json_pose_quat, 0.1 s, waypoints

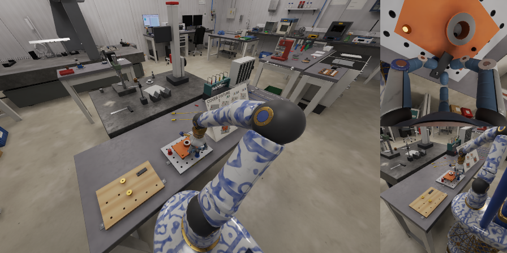R 349 -218 68, 13 -5 -99, 11 -99 6, 24, tips 0 -22 133, 18 11 132, -14 9 131. Base. Camera 5 99 685, 57 -45 -68, -62 -79 0
{"arm": {"position": [0.349, -0.218, 0.068], "rotation": [0.028, 0.996, 0.058, 0.066], "gripper": 0.024, "thumb": [0.000, -0.022, 0.133], "index": [0.018, 0.011, 0.132], "middle": [-0.014, 0.009, 0.131]}, "base": [0.000, 0.000, 0.000]}

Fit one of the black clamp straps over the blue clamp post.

{"arm": {"position": [0.349, -0.218, 0.058], "gripper": 0.009, "thumb": [0.000, -0.016, 0.129], "index": [0.020, 0.008, 0.132], "middle": [-0.011, 0.002, 0.128]}, "base": [0.000, 0.000, 0.001]}
